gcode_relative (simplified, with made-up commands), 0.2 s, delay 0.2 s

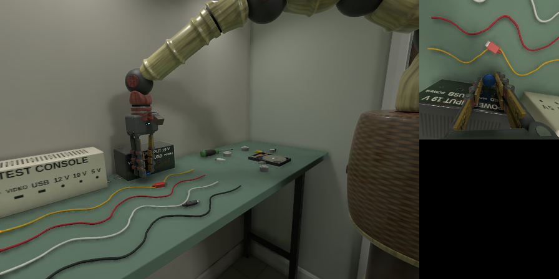R 672 487 861, 1 1 -100, -23 97 1, 33. Camera 52 771 1083, 72 -67 -19, -68 -73 -2

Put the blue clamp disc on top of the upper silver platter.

G91 G1 X-17.0 Y-40.5 Z5.5 A0.0 B0.0 C0.0 S30.0
